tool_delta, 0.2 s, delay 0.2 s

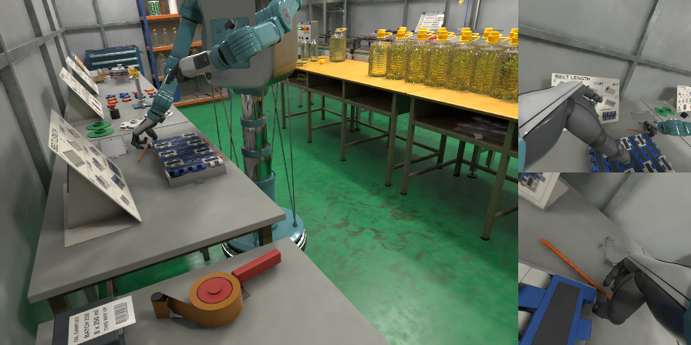R -514 512 1365, -1 100 2, -100 0 -6, 6, tips 17 31 106, 18 62 108, 6 43 74. L -214 176 1013, -37 55 75, 91 3 42, 72, tips 15 12 123, 15 -106 124, 6 -44 74. Base. Camera 1365, -3 43 90, 100 8 0

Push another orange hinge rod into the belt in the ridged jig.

R499500505500500500501t500499500i499500500m500501500 L500500500500500500499t500500500i500500500m500501500 B500500500
